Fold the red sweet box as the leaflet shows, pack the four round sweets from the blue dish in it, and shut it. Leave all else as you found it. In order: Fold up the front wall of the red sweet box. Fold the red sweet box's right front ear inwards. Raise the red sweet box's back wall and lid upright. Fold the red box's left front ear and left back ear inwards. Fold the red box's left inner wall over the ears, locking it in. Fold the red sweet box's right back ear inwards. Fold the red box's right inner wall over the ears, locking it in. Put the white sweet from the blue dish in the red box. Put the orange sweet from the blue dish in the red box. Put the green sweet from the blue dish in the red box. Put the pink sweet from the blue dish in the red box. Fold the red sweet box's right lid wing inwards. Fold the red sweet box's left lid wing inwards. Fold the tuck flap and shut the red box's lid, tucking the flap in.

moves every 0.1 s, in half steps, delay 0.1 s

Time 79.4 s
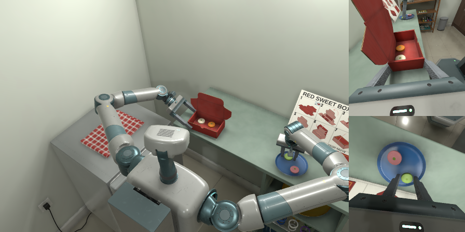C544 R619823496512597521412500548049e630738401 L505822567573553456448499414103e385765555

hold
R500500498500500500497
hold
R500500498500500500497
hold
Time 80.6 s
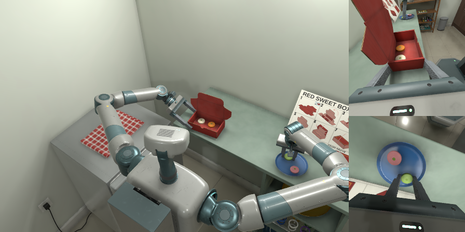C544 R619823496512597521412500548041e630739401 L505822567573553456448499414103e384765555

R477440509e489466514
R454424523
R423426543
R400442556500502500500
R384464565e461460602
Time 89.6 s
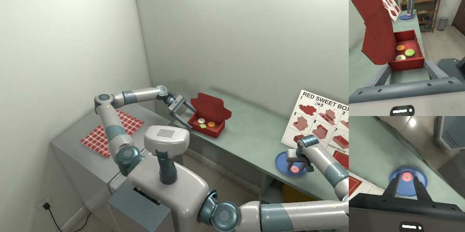C544 R621821476504597525401500513049e631743376 L505822567573553456448500414103e384766555

hold
hold
hold
R498500498500500500497
R498500498500500500496
hold
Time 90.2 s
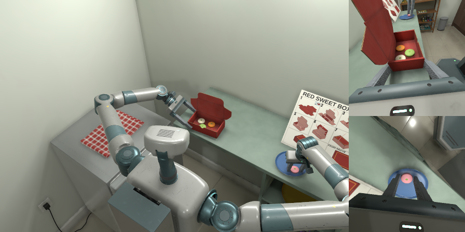C544 R621823476504597524401500513047e631745377 L505822567573553456448500414103e384766555

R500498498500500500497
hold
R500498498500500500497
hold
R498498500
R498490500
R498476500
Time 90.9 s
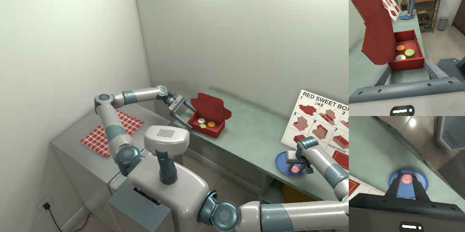C544 R621823476503597524401500513041e631745377 L505822567573553456448500414103e384766555

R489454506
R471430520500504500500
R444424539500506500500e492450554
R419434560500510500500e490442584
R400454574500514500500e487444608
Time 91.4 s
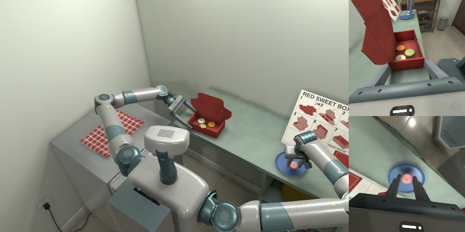C544 R618815479504597524401500514042e631741379 L505822567572553456448500414103e384766555

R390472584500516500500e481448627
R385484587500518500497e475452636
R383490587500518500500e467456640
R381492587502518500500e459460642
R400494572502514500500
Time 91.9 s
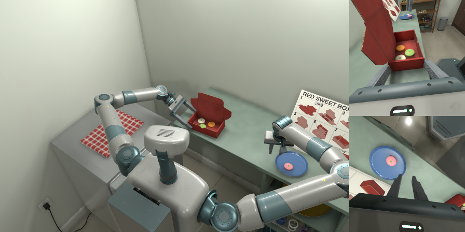C544 R597808495507597523403501525036e627730402 L505822567573553456448499414103e385766555

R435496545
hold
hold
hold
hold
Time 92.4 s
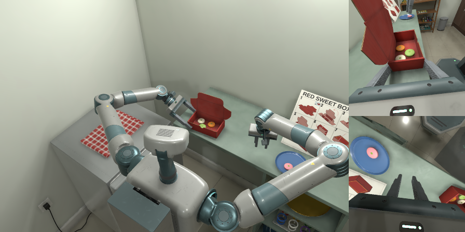C544 R585808505508597523405501531036e622726417 L505822568573553456448500414103e384766555

hold
R530502474500508500505
R560504450500516500510
R587508429500522500500
R597508421500526502504e529522404
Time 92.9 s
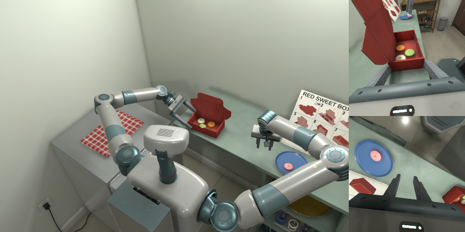C544 R589808501509597523406501535046e623727414 L505822568573553456448500414103e384766555

R597510419500526502500e525524403
R597512421500524500500e521524404
R595518420500520500500e518534406
R590524425500516500500e515536413
R565526445
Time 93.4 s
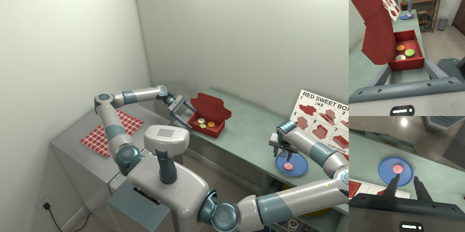C544 R608811486512597522413500549050e628732394 L505822567573553456448500414103e384765555

R538522467
hold
hold
hold
hold
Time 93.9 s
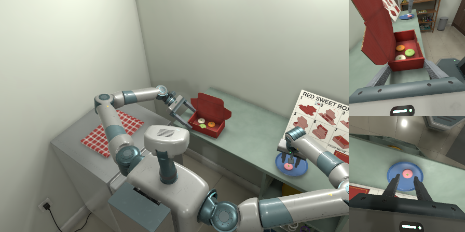C544 R615815481512597521415499552050e630736385 L505822567573553456448500414103e385765555

hold
R498518498498502500500
R498534500
R498546500
R498544500500500498500
R498532498
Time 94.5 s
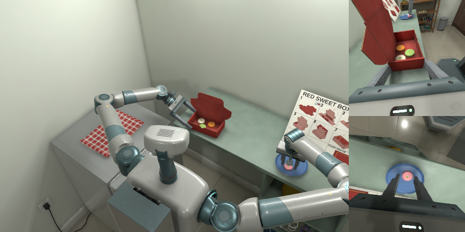C544 R615820481513597520415500553050e630737387 L505822567573553456448500414103e385765555

R498518498
R500508498
hold
R500500498
R500498498500500500497
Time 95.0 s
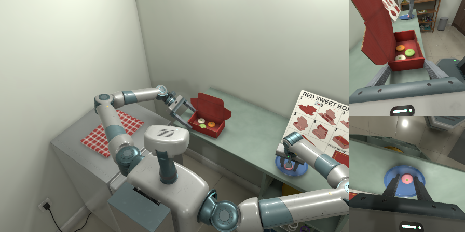C544 R615823481513597520415501552050e631739387 L505822567573553456448500414103e385765555

R498498498500500500496
R498498498500500500497
hold
R498498498500500500497
hold
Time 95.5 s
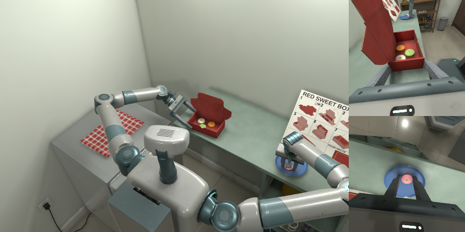C544 R615823481513597520415501552041e631739387 L505822567573553456448500414103e385765555

R500498498500500500497
hold
R500496498
R498484498
R496466501
R479440514e489464520
R456424531
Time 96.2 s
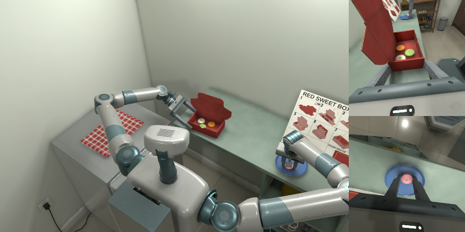C544 R615821481513597520415501552041e631739387 L505822567573553456448500414103e385765555

R429428554
R407444570
R392464583e469454624
R383480587e462458635
R380488591e453462639
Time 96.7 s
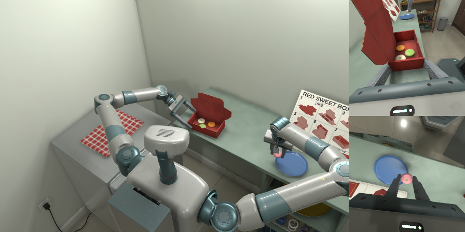C544 R600809493514597520415501553041e627729401 L505822567573553456448500414103e385766555

R378490590e447470638
R378492590e442476637
R378492590e434480635
R380492591e428484632
R380492591e421488628
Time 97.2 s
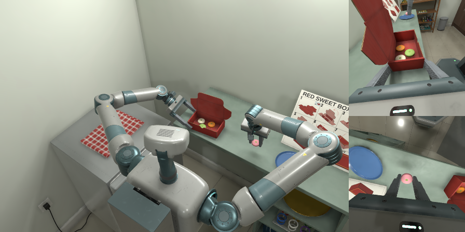C544 R576808511514597520415501553041e616722428 L505822568573553456448500414103e384766555

R380492591e416492623
R380492591e411496618
R380490591e406500613
R378488590e401502605
R380490591e396506602
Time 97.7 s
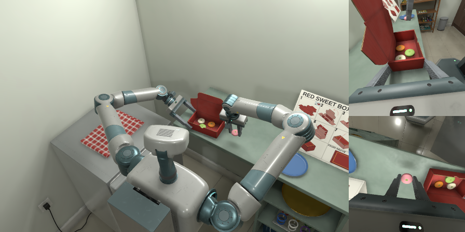C544 R553806529514597519415501553041e600720452 L505822568573553456448500414103e384765555

R380494589e393512597
R383508587e392524593
R392528581e397536586
R420566558
R452596534
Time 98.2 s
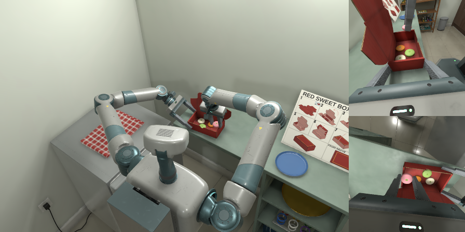C544 R530808547513597519415501553041e579722471 L505822568573553456448500414103e384765555

R481596512
R495572503
R500540498
R499520496
R499508496
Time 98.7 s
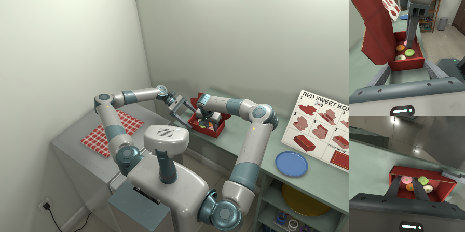C544 R527823550513597520415501553041e574732478 L505822568573553456448500414103e385765555

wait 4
R500498498
hold
R502498498
hold
hold
R501498496500500500509
hold
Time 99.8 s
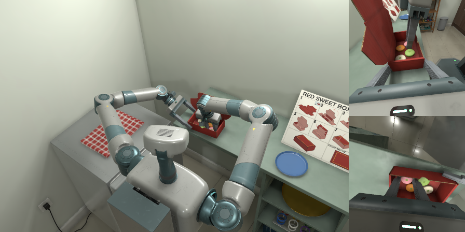C544 R527824550513597520415501552041e574732478 L505822568573553456448500414103e385765555

R501498496
hold
R500490498
R500476498
R500448498
R501412496
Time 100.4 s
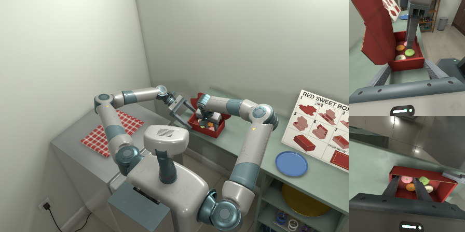C544 R527822550513597520415501552050e574732478 L505822568573553456448499414103e385765555

R506400491501506506494
R517416479497518516500e527466471
R527442471494530525494
R534460464491536531500
R536468465493538533494
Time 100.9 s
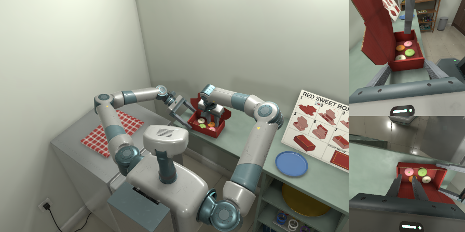C544 R529807548507598517420495560038e577725473 L505822567573553456448500414103e385765555

R537470463491538533500
R536472465490540535496
R539476470490540535500
R542482476490540535497
R545486481493540533500
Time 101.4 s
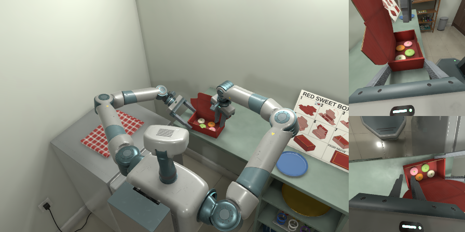C544 R536802542488599512442483580025e591727464 L505822568573553456448500414103e384765555

R544490485493540533496
R546490485493540533500
R546490487492538535497
R548490488490538535500e551534456
R548490488490540535496
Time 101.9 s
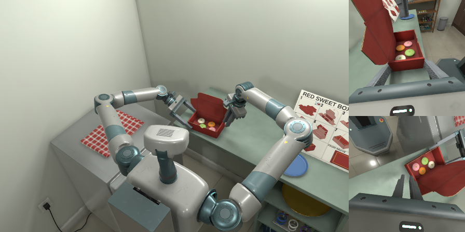C544 R545800539469594513470478593018e603733455 L505822568573553456448500414103e384765555

R548490488491540533500
R548488488493540533497
R548490488493538533500
R543494499493538533500
R535500516492540535500
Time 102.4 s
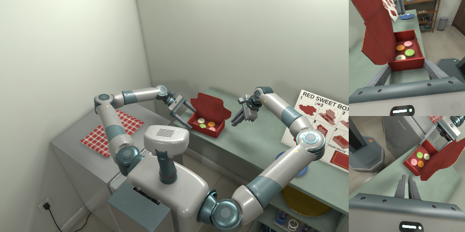C544 R554799537453586518500480598011e613739445 L505822568573553456448500414103e384766555

R526510532490540535500
R521516544490540535500
R518520551493540533500
R515518552493540533500
R517518553493540533500
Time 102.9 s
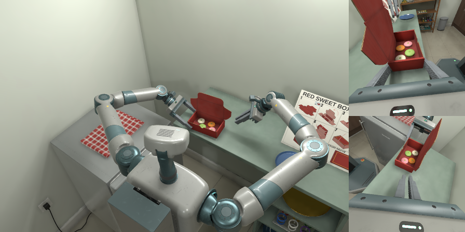C544 R559801545440575528530489595011e617748442 L505822568573553456448500414103e384766555

R517518553493540533500
R515516544494534527500
R510510529496522518500
hold
hold
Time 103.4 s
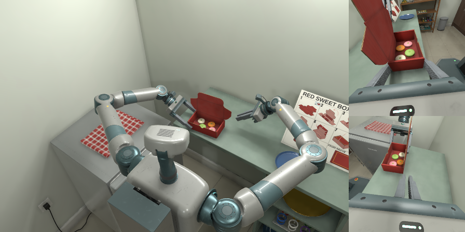C544 R562804554434565538551501586011e618757443 L505822568573553456448500414103e384766555

hold
hold
R480498508504502501500e493498513
R459496520506502499500
R454496523
R462498516502502498519
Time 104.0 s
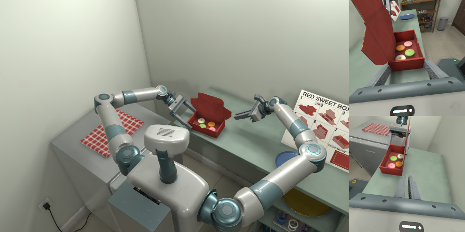C544 R559804556435564540553500585011e617757444 L505822568573553456448500414103e384765555

R472498498
R471498483
R468498477
R462496479 L501498496500500500497
R453496490 L501498496500500500508
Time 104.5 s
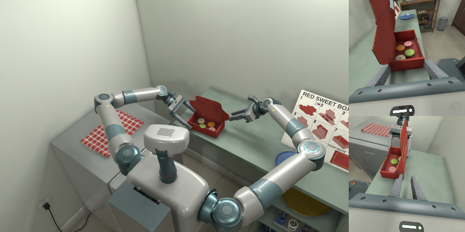C544 R552804556435564541553499585030e616755445 L505822567572553456448500415103e384765555

R447498501
R442500512
R444500521
R452498524
R460496524
